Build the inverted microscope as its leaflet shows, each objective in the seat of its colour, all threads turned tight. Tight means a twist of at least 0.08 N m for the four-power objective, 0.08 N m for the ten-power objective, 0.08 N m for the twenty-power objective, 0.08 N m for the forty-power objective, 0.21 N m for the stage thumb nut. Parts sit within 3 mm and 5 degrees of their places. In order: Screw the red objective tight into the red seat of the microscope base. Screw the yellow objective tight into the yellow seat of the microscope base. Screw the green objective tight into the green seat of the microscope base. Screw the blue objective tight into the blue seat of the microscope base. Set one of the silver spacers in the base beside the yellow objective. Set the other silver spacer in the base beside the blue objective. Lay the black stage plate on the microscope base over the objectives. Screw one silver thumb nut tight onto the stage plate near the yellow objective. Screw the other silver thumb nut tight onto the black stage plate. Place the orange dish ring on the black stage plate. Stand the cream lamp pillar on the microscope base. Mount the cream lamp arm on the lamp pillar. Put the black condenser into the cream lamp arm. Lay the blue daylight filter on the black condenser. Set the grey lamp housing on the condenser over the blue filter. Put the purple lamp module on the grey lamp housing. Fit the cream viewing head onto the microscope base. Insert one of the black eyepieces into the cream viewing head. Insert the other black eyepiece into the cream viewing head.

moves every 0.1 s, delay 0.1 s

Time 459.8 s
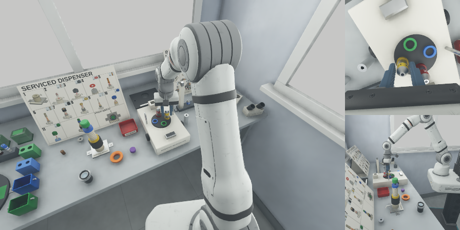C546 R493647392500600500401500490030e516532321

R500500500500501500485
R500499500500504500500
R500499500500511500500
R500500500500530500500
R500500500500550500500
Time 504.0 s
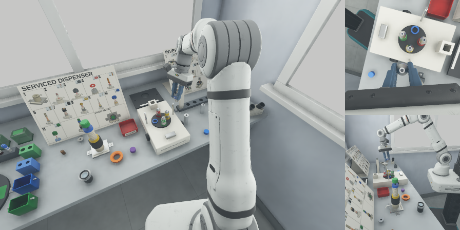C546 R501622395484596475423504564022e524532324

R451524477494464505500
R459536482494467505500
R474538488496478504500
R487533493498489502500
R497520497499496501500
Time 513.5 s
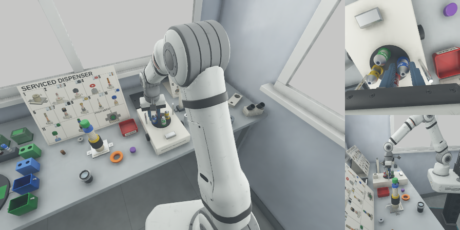C546 R478646385500600500402500480025e509531317

R501500501500550500500
R501500501500561500500
R501500501500563499500
R501500501500563499500
R501500500500563499500
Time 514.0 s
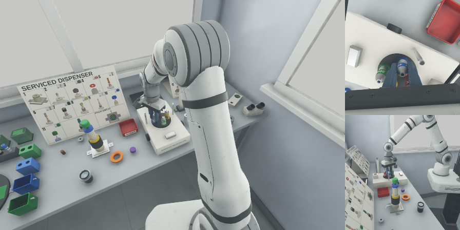C546 R477646385500600500425500566022e509531318

R501500500500563499500
R501500500500564499500
R501500500500563499500
R501500500499563499500
R501500500499563499500
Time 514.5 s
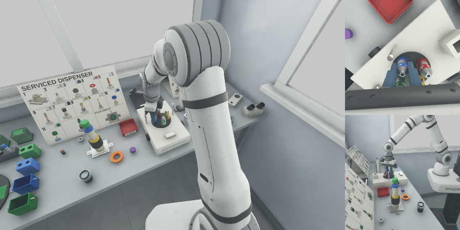C546 R477647385499600501526500596022e509531317

R501500500499563499500
R501500500499563499500
R501500500499563499500
R501500500500563499500
R501500500500563499500
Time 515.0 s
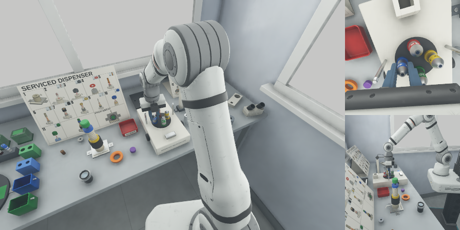C546 R478647385500600500598500518022e509531318

R501500500500563499500
R501500500500563499500
R501500500500563499500
R501500500500563499500
R501500500500563499500
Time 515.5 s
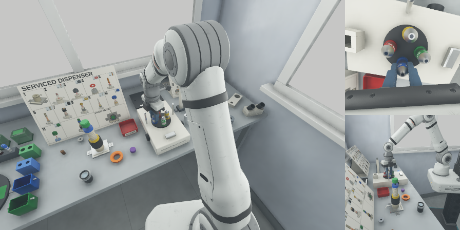C546 R478647385500600500559501419022e509531318

R501500500500563499500
R501500500500563499500
R501500500499563499500
R501500500499563499500
R501500500500559499500
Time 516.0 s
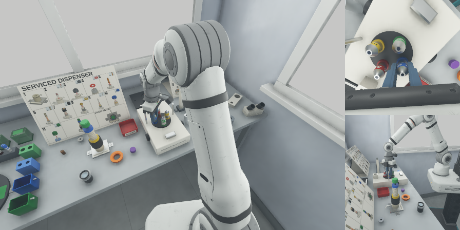C546 R478647385500600500453500412022e509531318

R501500500500539499500
hold
hold
hold
R501500500500496500510
R501500500500489500508
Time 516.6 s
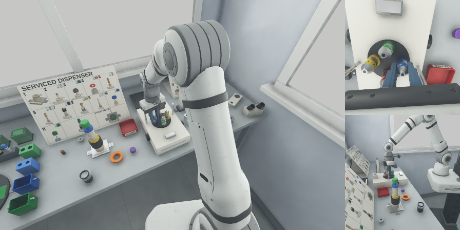C546 R478647385500600500419500441022e509531317

R501500500500469499500
R500500500500449499500
R499499500499439500500
R500499500499437501500
R500500500500437501500
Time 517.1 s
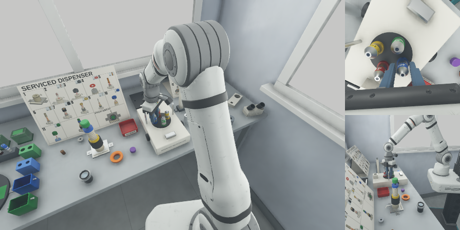C546 R478647385500600500469500405030e509531318

R500500500500437500500
R500499500500437500500
R500500500500437500500
R500500500500437501500
R500500500499437501500
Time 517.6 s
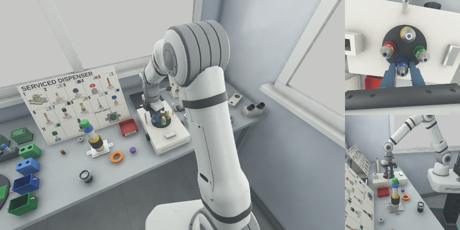C546 R478647385500600500572500430030e509531317

R500499500500437500500
R500500500500437500500
R500499499500437500500
R500500500500437500500
R500500500500437500500
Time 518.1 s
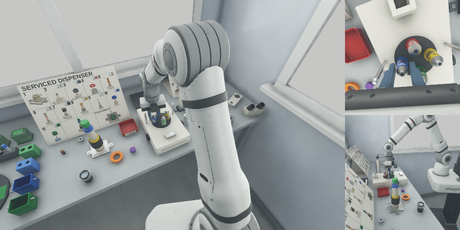C546 R478647385500600500594500534030e509531318

R500500500500437500500
R500500500499437500500
R500500500499437501500
R500500500500437501500
R500499499500437501500
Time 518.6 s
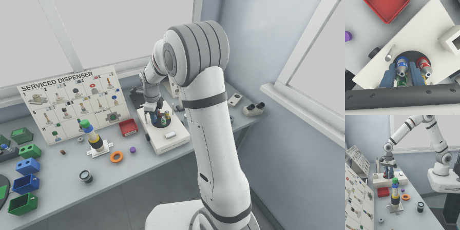C546 R478647385500600500510500600030e509532318

R500499499500437500500
R500500500500437500500
R500500500500437500500
R500500500500437501500
R500500500500437501500
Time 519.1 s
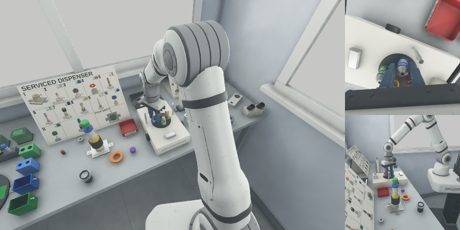C546 R478647385500600500415500552030e509531318

R500500500500441501500
R500500500500462500500
R500499500500484500500
hold
hold
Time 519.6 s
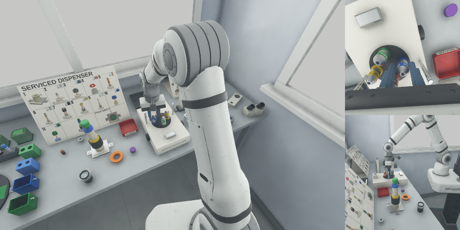C546 R478647385500600500403500476030e509531318

R500500500500505500485
R500500500500512500500
R500500500500531500500
R500500499500550500500
R501500499500560499500
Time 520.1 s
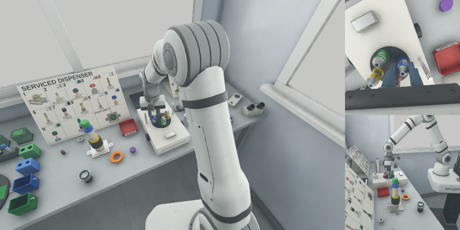C546 R478647385500600500400500496022e509531318

R501500500500563499500
R500500500500563499500
R500500500500563499504
R500500500500563499500
R500500500500563499500
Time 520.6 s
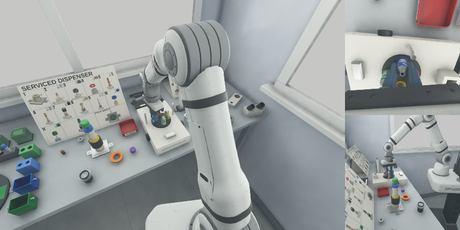C546 R477647385499600500451500587022e509531318

R500500500500563499500
R500500500500563499500
R500500500500563499500
R500500500499563499500
R500500500499563499500
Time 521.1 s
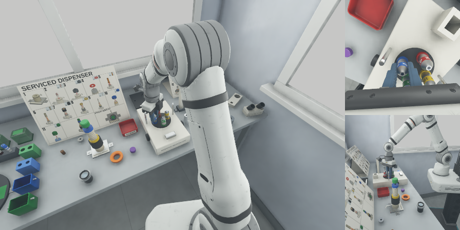C546 R478647385499600501557500582022e509531317

R500500500500563499500
R500500500500563499500
R501500500500563499500
R501500500500563499500
R501500500500563499500
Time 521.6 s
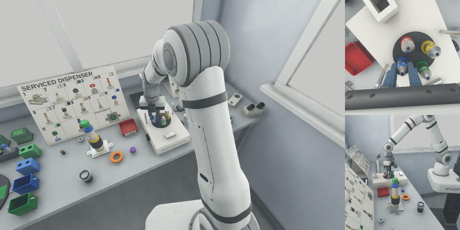C546 R477647385500600500599500485022e509531318

R501500500500563499500
R501500500500563499500
R501500500500564499500
R501500500500564499500
R501500500500563499500
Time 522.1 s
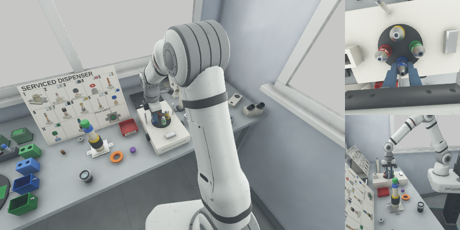C546 R477647385499600500529501404022e509531317

R501500500499563499500
R501500500499563499500
R501500500499559499500
R501500500500538499500
R501500500500515499500
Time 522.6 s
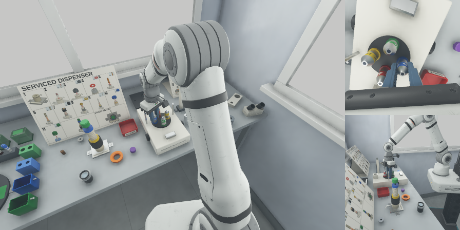C546 R477647385500600500428500431022e509531318

hold
hold
R501500500500496500510
R501500500500489500508
R501500500500470499500
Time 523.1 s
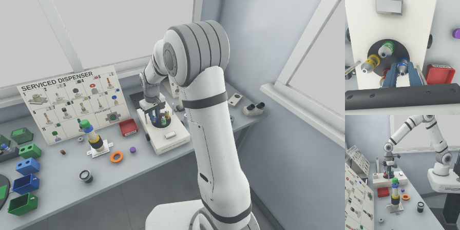C546 R478647385499600500420500440023e509531318

R500500499500451499500
R500500499499441500500
R500500500499439501500
R500500501500439501500
R500499500500438501500
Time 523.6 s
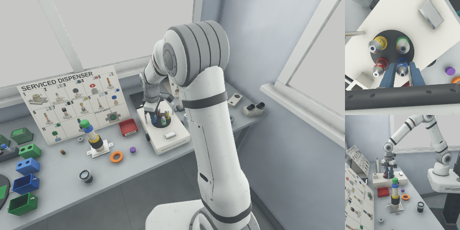C546 R478647385500600500488500401030e509532318

R500499499500438500500
R500499500500439500500
R500500500500439500500
R500500500500439501500
R500500500500439501500
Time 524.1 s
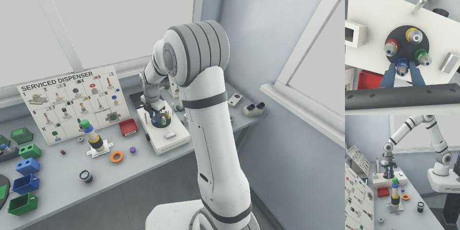C546 R478647385500600500583500444030e509531318

R500500500500443500500
R500500500500462500500
hold
hold
hold
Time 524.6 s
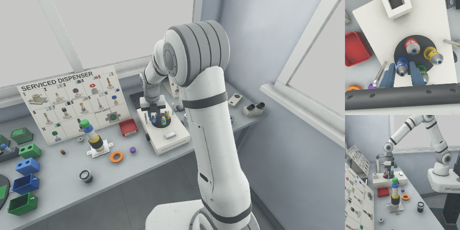C546 R478647385500600500598500517030e509531318

R500499500500504500485
R500499500500511499500
R500500500500530499500
R499500500500549500500
R500501500500559500500
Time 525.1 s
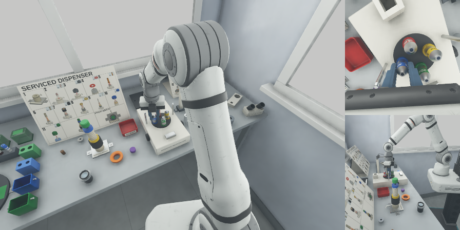C546 R478647385500600500600500498022e509532318

R500501500500561500500
R500501500500561500500
R500501500500562499504
R500501500500562499500
R500501500500561499500
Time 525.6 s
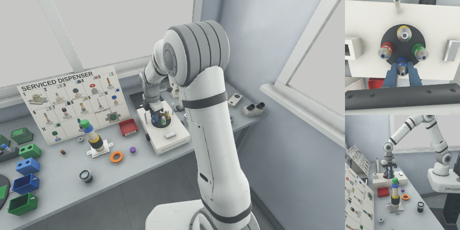C546 R477647385500600500546500411022e509532318

R500501500500561499500
R500501500500562499500
R500501500500562499500
R500500500500558499500
R500500500500538500500
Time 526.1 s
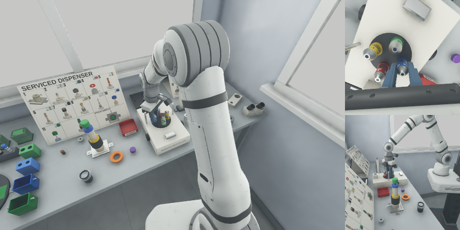C546 R478647385500600501443500418023e509531318

R500500501500516500500
hold
hold
R500500500500501500512
R500499500
R500498500
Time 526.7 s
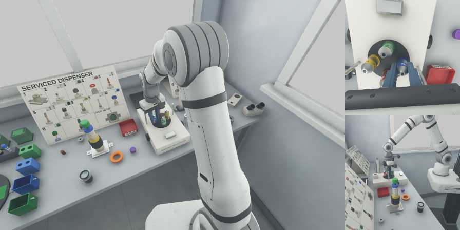C546 R478647385500600500419500441022e509532318

R500495500
R500485500
R502473501
R511461504500498500500
R524457510500496500500
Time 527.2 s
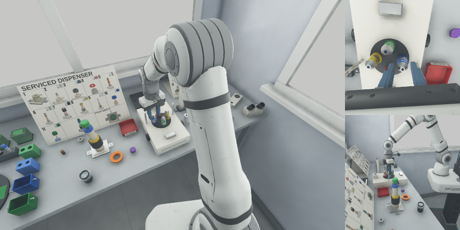C546 R478641385500600500419500442034e510530315

R541466517500493500500
R553481523500491500500
R560494526500491500500
R561502528500491500500
R559509529500491500500
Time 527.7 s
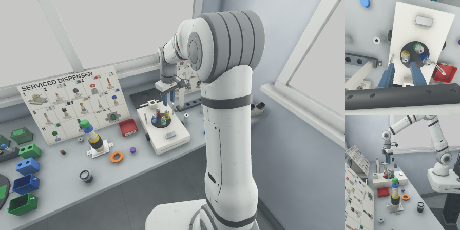C546 R499627394500600500427500432034e520527313

R557515529500491500500
R556521529500491499500
R555524530500492499500
R553527530501492500500
R549530527501493500500
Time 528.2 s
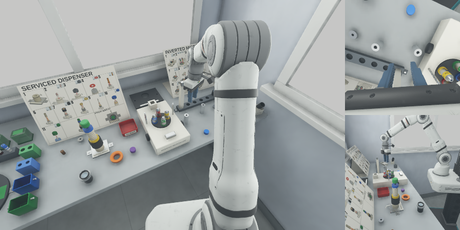C546 R529635409500600500438500421034e531534326

R535532519500495500500
R519532511500497500500
R507521504
R502508500
hold
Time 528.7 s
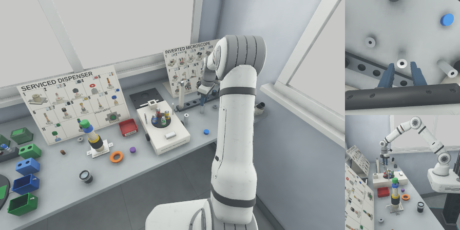C547 R545650417499600499445499417034e538544337

hold
hold
hold
R500508500500500500504
R501518501
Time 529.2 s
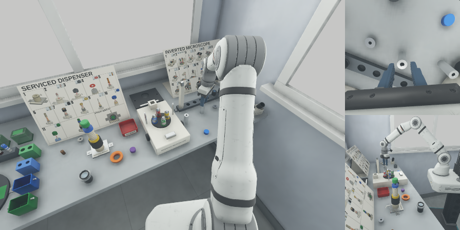C546 R545650417500600500445500417034e538543338

R501523501
R500520501
R500513499
hold
hold
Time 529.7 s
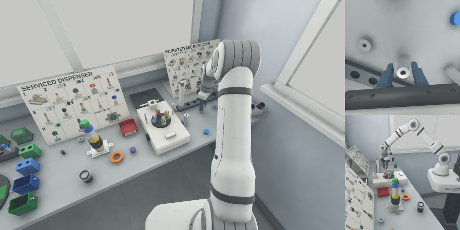C546 R545659417500600500445500417038e539547341

hold
hold
hold
R500499500500500500462
hold
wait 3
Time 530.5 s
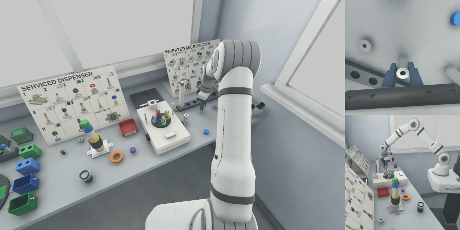C546 R545659417500600500445500417023e539547341

hold
R499491499
R497476499500499500500
R488460495500496500500
R474451489500491500500
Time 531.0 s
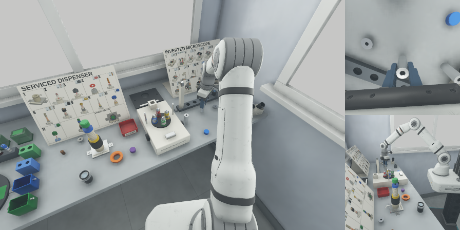C547 R544653417500600500446500416022e538545339

R462449484500487500500
R456451481500485500500
R454454480500484500500
R452456479500484500500
R450458479499483500500
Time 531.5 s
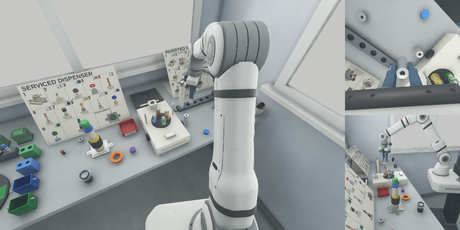C546 R523628409500600500468500405022e530533325

R449460479499483501500
R456474482499485501500
R468497487500489501500
R482512493500493500500
R493510497
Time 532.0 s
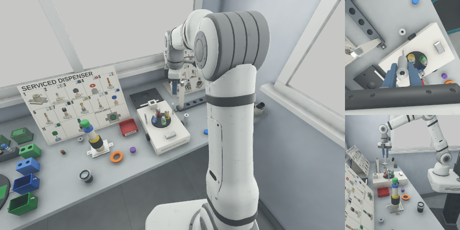C546 R502617400500600500492500400022e522527315

hold
hold
hold
hold
R499507501
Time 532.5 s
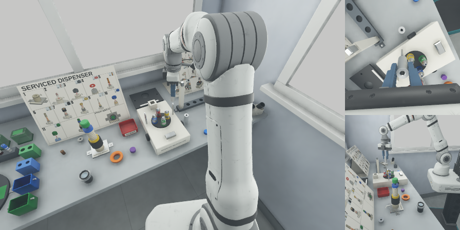C546 R501619399500600500493500400022e521527314

R499514501
R499515501
R500510501
R500507500
R500506500
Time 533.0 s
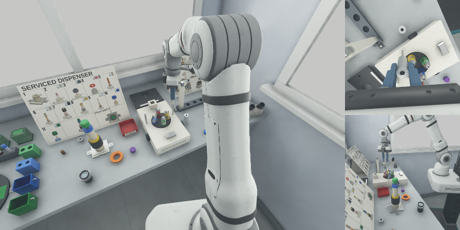C546 R501624400500600500493500400022e521528317

R500504500
hold
hold
hold
R500509500
R500520500
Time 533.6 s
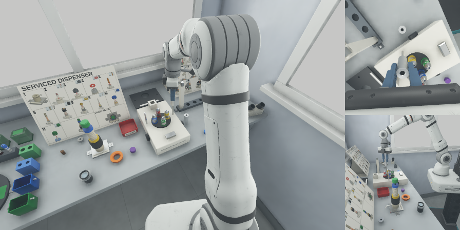C546 R501626400500600500493500400022e521529317

R500527500
R500528500
R500528500
R500527500
R500521500
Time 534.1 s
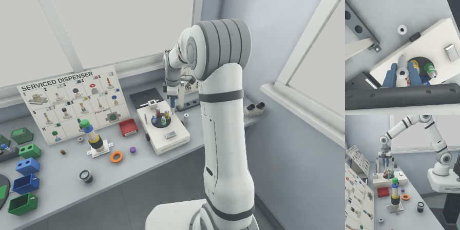C546 R501638400500600500493500400022e519532322

R500513501
R500506501
hold
hold
R500501501500500500516
R500500501
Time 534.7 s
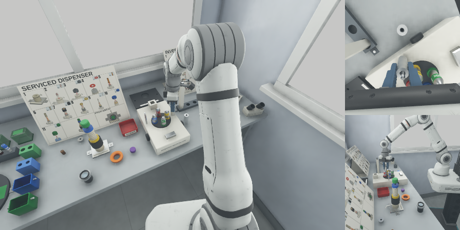C546 R501644400500600500493500400022e519534325

R500499500
R500495499
R500485499
R500474500
R501462500500499500500
